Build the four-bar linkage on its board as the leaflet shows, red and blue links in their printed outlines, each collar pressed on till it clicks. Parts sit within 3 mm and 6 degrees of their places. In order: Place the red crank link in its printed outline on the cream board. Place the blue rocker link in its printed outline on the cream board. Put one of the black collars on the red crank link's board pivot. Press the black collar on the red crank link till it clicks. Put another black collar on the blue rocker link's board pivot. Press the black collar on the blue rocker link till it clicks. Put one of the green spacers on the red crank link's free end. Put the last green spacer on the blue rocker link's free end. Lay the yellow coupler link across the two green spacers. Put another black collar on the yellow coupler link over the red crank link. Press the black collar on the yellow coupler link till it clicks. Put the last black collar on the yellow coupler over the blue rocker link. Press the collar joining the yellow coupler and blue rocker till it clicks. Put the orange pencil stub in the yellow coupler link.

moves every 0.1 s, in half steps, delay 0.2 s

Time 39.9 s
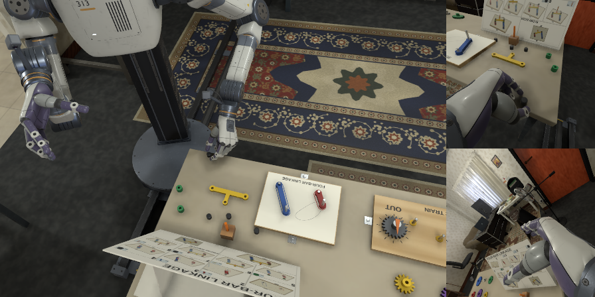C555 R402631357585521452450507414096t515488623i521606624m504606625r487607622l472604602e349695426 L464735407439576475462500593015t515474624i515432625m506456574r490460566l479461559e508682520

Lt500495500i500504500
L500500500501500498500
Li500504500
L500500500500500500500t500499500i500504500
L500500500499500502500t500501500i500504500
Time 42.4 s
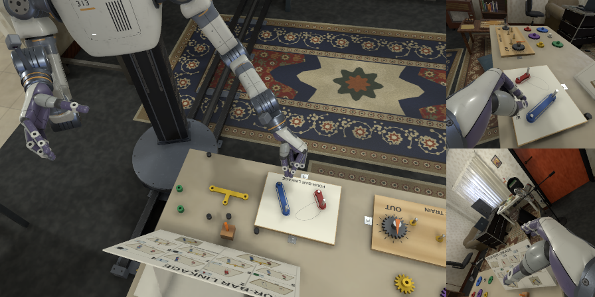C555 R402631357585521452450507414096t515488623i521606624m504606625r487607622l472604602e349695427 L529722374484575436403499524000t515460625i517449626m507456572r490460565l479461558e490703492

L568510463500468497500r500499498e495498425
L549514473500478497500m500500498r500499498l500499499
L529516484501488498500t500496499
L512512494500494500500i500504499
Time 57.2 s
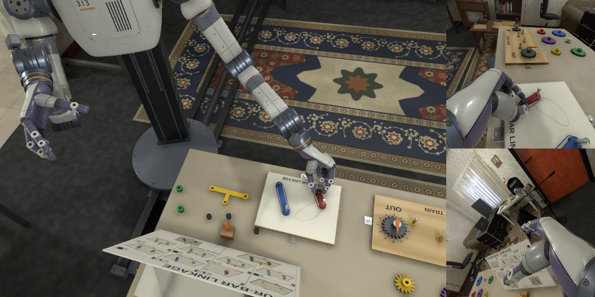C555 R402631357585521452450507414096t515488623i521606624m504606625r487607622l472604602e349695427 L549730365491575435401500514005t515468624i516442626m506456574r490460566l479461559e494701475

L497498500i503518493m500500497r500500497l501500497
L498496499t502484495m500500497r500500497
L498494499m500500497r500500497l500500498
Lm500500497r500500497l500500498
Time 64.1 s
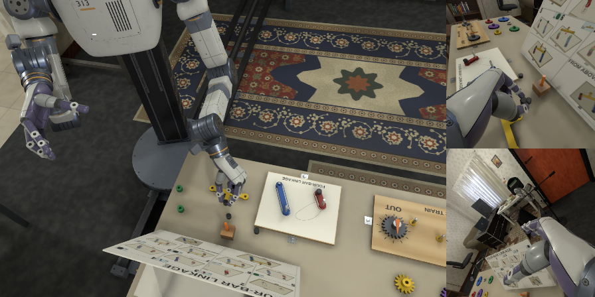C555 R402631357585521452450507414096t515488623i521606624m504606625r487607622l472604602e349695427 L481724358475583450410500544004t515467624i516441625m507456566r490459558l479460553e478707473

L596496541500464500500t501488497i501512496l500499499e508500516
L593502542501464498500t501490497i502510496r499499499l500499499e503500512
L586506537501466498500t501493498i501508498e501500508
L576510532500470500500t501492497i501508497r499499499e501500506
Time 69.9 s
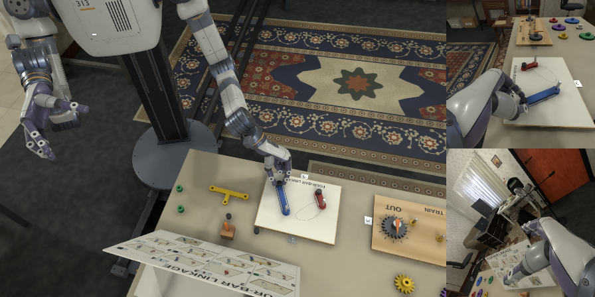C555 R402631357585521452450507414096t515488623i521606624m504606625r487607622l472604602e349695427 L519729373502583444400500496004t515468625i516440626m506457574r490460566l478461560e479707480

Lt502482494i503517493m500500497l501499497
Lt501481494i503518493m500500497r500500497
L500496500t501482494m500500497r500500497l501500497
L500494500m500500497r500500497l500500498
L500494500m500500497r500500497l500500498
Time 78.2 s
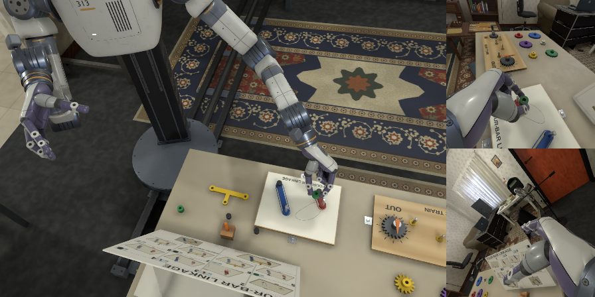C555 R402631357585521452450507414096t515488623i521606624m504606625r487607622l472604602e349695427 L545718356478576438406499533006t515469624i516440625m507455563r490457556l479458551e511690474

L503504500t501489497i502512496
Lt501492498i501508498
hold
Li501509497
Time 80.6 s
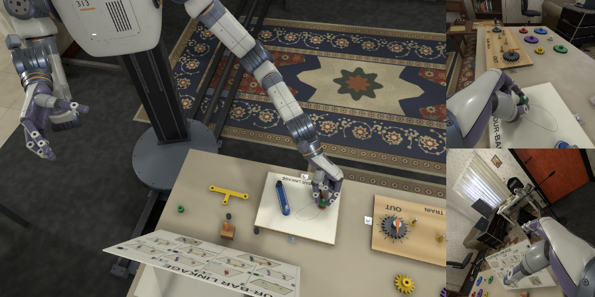C555 R402631357585521452450507414096t515488623i521606624m504606625r487607622l472604602e349695427 L550729355480576438405500531006t516469624i516440625m507455563r490457556l479458551e508691471

hold
Lt500495499i500504499
L500498500t501500500i500501500
Lt500502500i500498500
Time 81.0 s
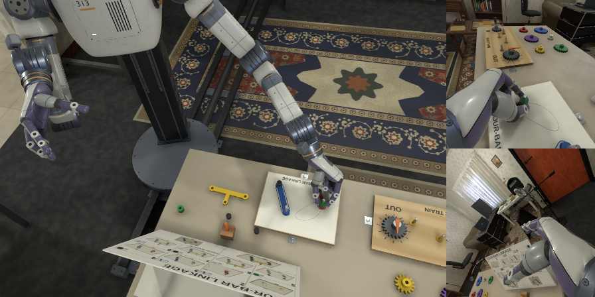C555 R402631357585521452450507414096t515488623i521606624m504606625r487607622l472604602e349695427 L550730355480576438405500531006t516469624i516440625m507455563r490457556l479458551e508692471

L500496500t500504500i500496500
L500482500t500508500i500491500m500500502r500501502l500501502
L499466502t499506500m500503504r500503503l500501504
L487450501499502502500t499503500m500501507r500502506l500501503e516488512
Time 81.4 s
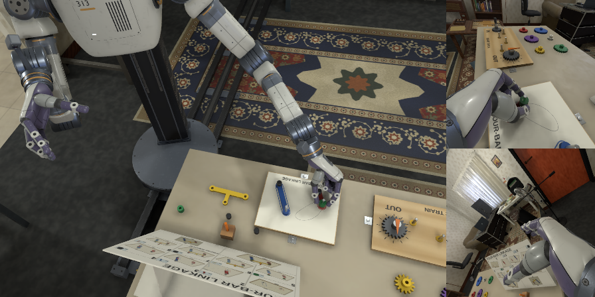C555 R402631357585521452450507414096t515488623i521606624m504606625r487607622l472604602e349695427 L550729355480576438405500531011t516472624i516437626m507455563r490457556l478458551e508692471

L467446501499506502500m499500506r500501503l501501505
L437450502500512500500m499499506r500500502
L406460504500518500500m500500505r500500502l501501504
L383470505500522500500m500500502l500500502
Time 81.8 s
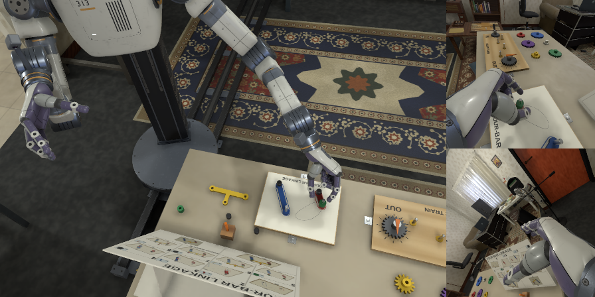C555 R402631357585521452450507414096t515488623i521606624m504606625r487607622l472604602e349695427 L545719355478575438406500533018t515477624i515430626m506457570r490460561l479460556e510690473

L372478504500526500500m500500502r500500502e489512522
L366484505500526500500r500500502l500500501e488512516
L363490506500526500500r500500502e482514512
L363494506499526502500r500500502e477516505
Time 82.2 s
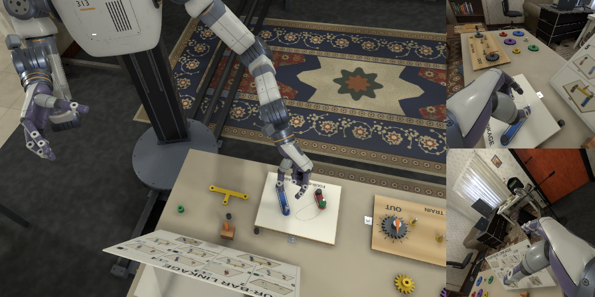C555 R402631357585521452450507414096t515488623i521606624m504606625r487607622l472604602e349695427 L521713356469576442412500547018t515477624i515430626m506457574r490460564l479461559e508692477

L363498506499528502500
L363504506502528501500
L363506506502526501500
L364508504500526500500
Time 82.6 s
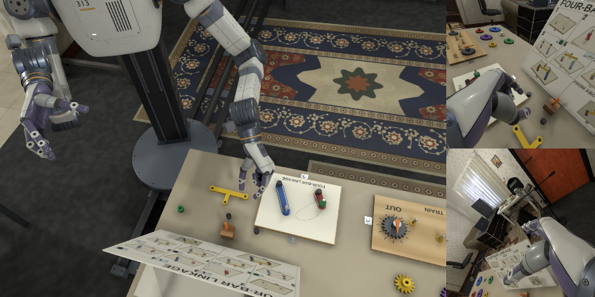C555 R402631357585521452450507414096t515488623i521606624m504606625r487607622l472604602e349695427 L493712358459575449422500563018t515477624i515430626m506457574r490460566l479461560e504696479

L364514504499526502500e463518486
L367520503499526502500e464516484
L372526504500524500500
L392532504500520500500
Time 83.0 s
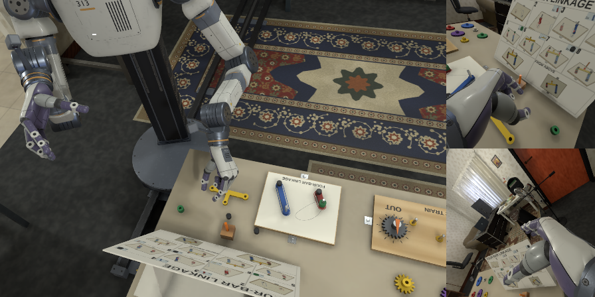C555 R402631357585521452450507414096t515488623i521606624m504606625r487607622l472604602e349695427 L464715359450575457434500575018t515477624i515430626m506457574r490460566l479461560e496700477

L414536503500516500500
L446536503500512500500
L473532503
L492520501
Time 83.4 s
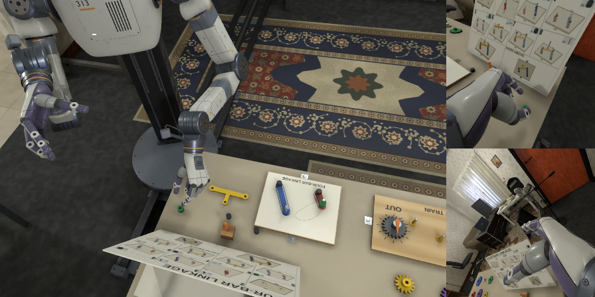C555 R402631357585521452450507414096t515488623i521606624m504606625r487607622l472604602e349695427 L443721360445576464445500584018t515477624i515430626m506457574r490460566l479461560e487704474

hold
hold
L500500500
hold
L503506495
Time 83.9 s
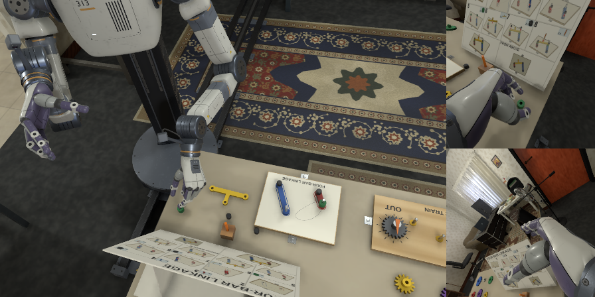C555 R402631357585521452450507414096t515488623i521606624m504606625r487607622l472604602e349695427 L441725360445576465446500584018t515477624i515430626m506457574r490460566l479461560e485704475

L507516487
L509528484
L507542490
L503544495
L500536500
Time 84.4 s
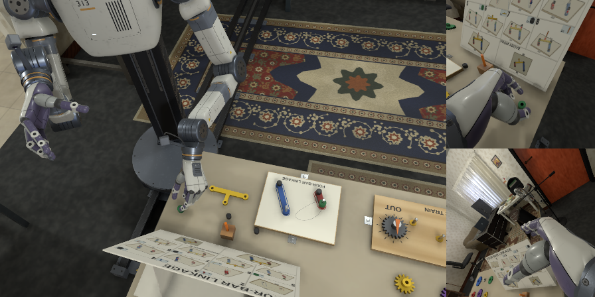C555 R402631357585521452450507414096t515488623i521606624m504606625r487607622l472604602e349695427 L442728358445576465446500584018t515477624i515430626m506457574r490460566l479461560e485704474

L500522500
hold
hold
hold
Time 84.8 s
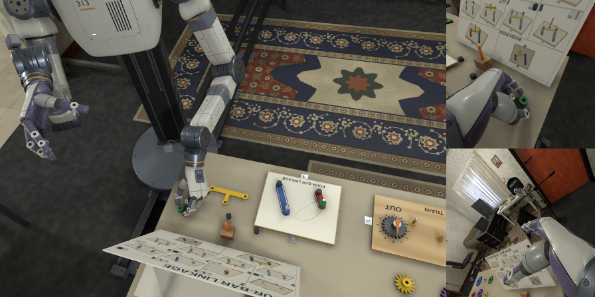C555 R402631357585521452450507414096t515488623i521606624m504606625r487607622l472604602e349695427 L443735358445576465446500584018t515477624i515430626m506457574r490460566l479461560e484705474

Lt500495500i500506500
hold
Lt500495500i500507500
Lt500495500i500507500
Li500507500
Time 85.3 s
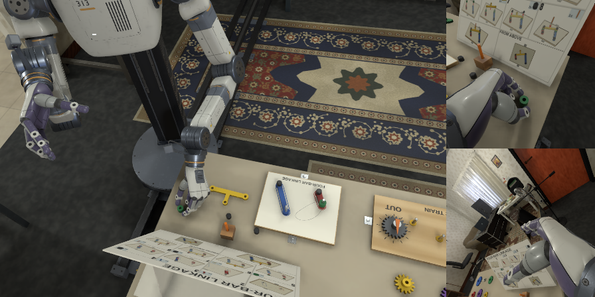C555 R402631357585521452450507414096t515488623i521606624m504606625r487607622l472604602e349695427 L443735358445576465446500584013t515473625i516434626m506457574r490460566l479461560e484705474

Lt500496500i501507500
Lt500496499i501506498
Lt500488496i502512495m500500498r500500498l500500498
Lt501481493i503518492m500500497r500500497
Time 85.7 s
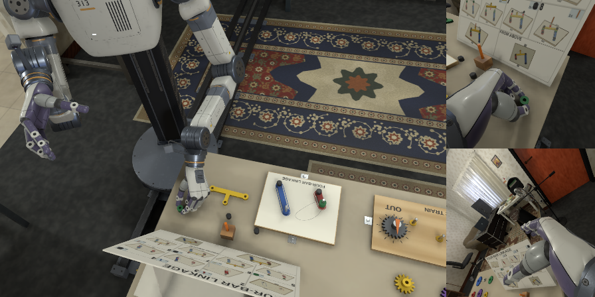C555 R402631357585521452450507414096t515488623i521606624m504606625r487607622l472604602e349695427 L443735358445576465446500584007t516470625i516440627m506457574r490460566l479461560e484705474

Lt502479492i503519492m500500497l501500497
L500492500t502479493m500500497r500500497
L503476500m500500497r500500497l501499497
L516458499499496502500m500500497e518494496
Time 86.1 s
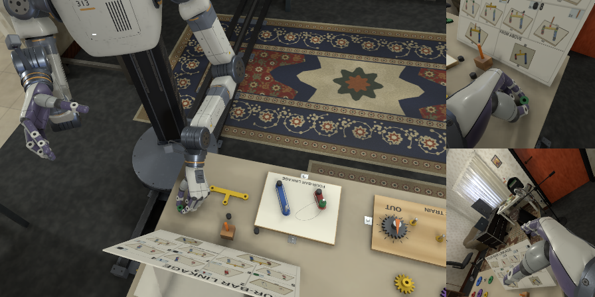C555 R402631357585521452450507414096t515488623i521606624m504606625r487607622l472604602e349695427 L443735358445576465446500584005t515469624i516441625m506457572r490460563l479461558e484705474

L534446497499490502500m500500497r500500497l500500498
L560446496502482501500m500500497l500500498
L580454495502474501500m500500497r500499497l500500498
L593462493500470500500
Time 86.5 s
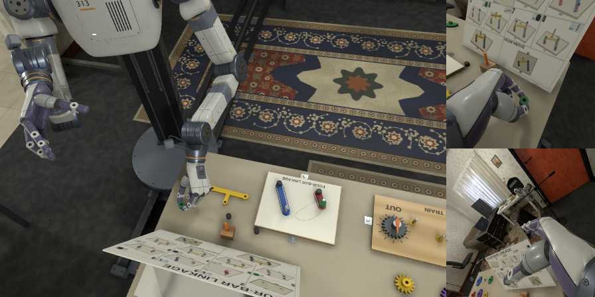C555 R402631357585521452450507414096t515488623i521606624m504606625r487607622l472604602e349695427 L446728358446575463444500583005t515469624i516441625m506456569r490460560l479460555e486704474

L598472494500468500500m500500497l500499498
L601478493500468500500e510496503
L603484493500466500500m500499498r499499499e510496500
L603488493501466498500e505496496
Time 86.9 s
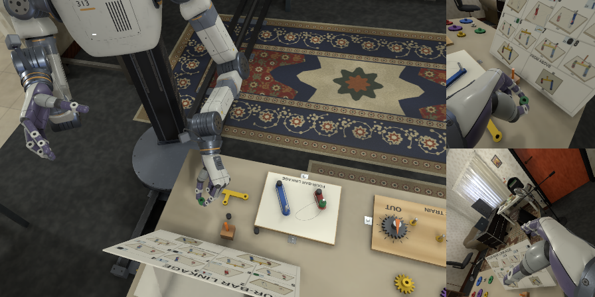C555 R402631357585521452450507414096t515488623i521606624m504606625r487607622l472604602e349695427 L464720356454575453429500570005t515469624i516441625m506456565r490459557l479460552e488703475

L603490493501466498500e500498493
L603492493500466500500t503480493m500499499r500498499l500499499e501498488
L605496491500466500500e502498484
L602500492500466500500e501498481
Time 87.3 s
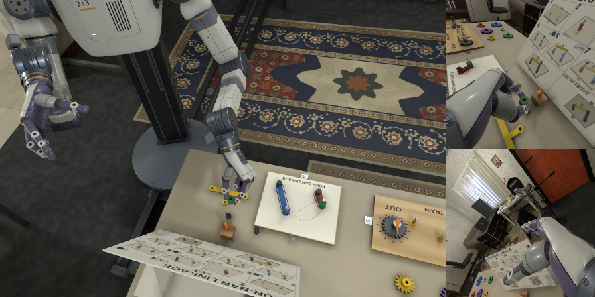C555 R402631357585521452450507414096t515488623i521606624m504606625r487607622l472604602e349695427 L486717354466575444414499551005t515469624i516441625m506455563r490458556l478459551e490703475

L602502492500466497500e500496476
L596506493501468498500e500496476
L583508493500472500500e499496474
L560514496500478500500e498498482
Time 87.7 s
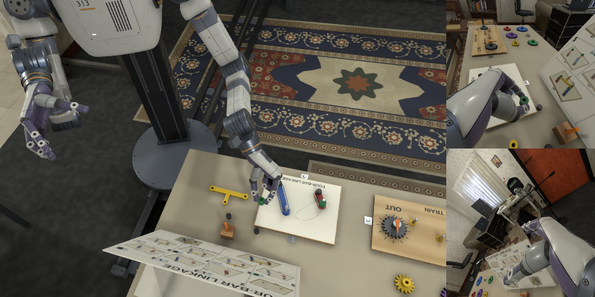C555 R402631357585521452450507414096t515488623i521606624m504606625r487607622l472604602e349695427 L508717352480575437404499530006t516469624i516441625m507454563r490457556l478458550e490702471

L538516498e495500489
L518516498501494498500e496500495
hold
hold
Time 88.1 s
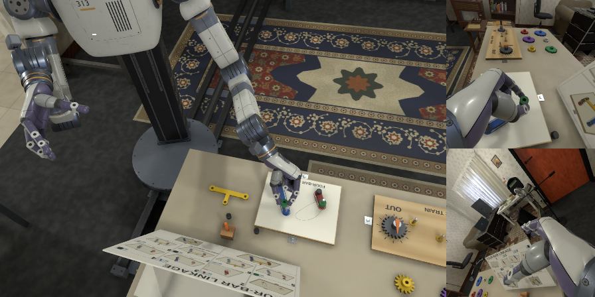C555 R402631357585521452450507414096t515488623i521606624m504606625r487607622l472604602e349695427 L521719351490575435401499515006t516469624i516441625m507454563r490457556l478458550e490701467

hold
L499502502
L499504502
L499508502
L500512500
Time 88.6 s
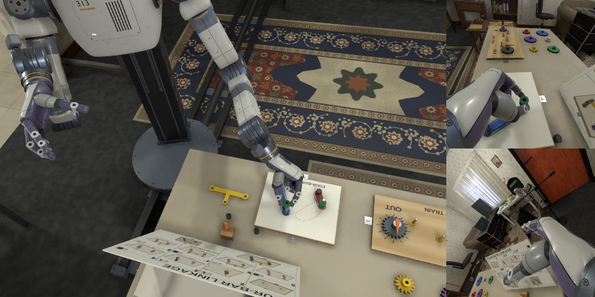C555 R402631357585521452450507414096t515488623i521606624m504606625r487607622l472604602e349695427 L522720351491576435401500514006t516469624i516441625m507454563r490457556l478458550e490701467

L500512500
L500510500
hold
hold
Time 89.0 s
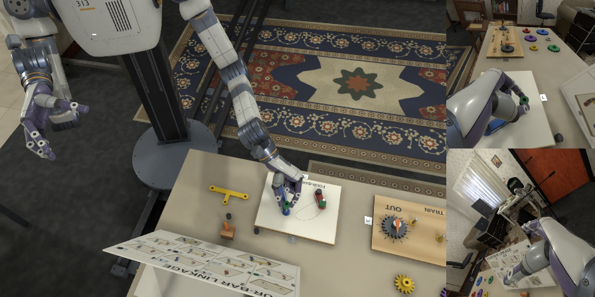C555 R402631357585521452450507414096t515488623i521606624m504606625r487607622l472604602e349695427 L522722351491576435401500514006t516469624i516441625m507454563r490457556l478458550e489702467

hold
L500496500
L500488500
L501488498
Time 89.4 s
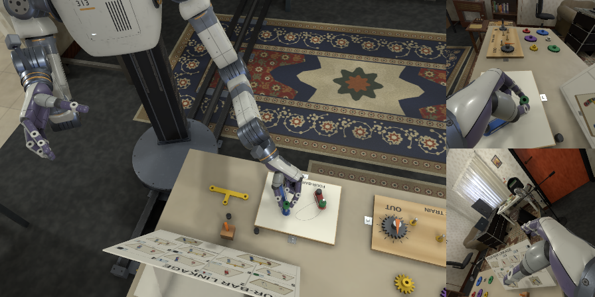C555 R402631357585521452450507414096t515488623i521606624m504606625r487607622l472604602e349695427 L522722351491575435401500514006t517469624i516441625m507454563r490457556l478458550e489702467

hold
hold
L500498500
Lt500480493
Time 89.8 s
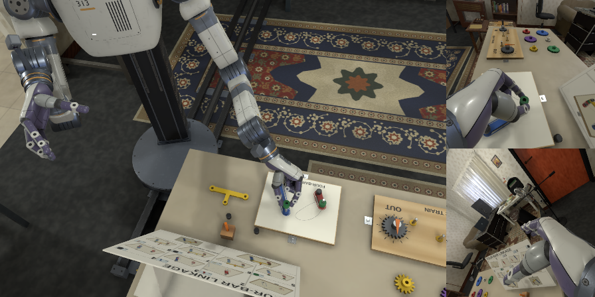C555 R402631357585521452450507414096t515488623i521606624m504606625r487607622l472604602e349695427 L522720351491576435401500514006t516469624i516441625m507454563r490457556l478458550e490701467

L500500500
L502502501
L500506503
L500510503
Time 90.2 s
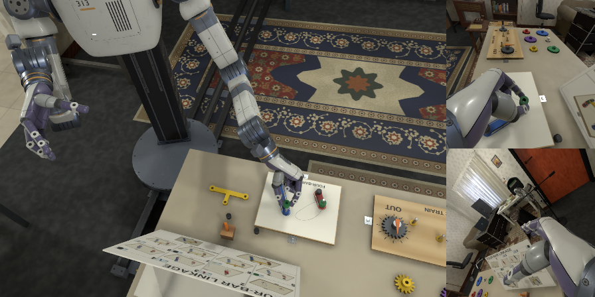C555 R402631357585521452450507414096t515488623i521606624m504606625r487607622l472604602e349695427 L522720351491576435401500514006t515469624i516441625m507454563r490457556l478458550e490701467

L500512500
L500510500
L500508500
hold
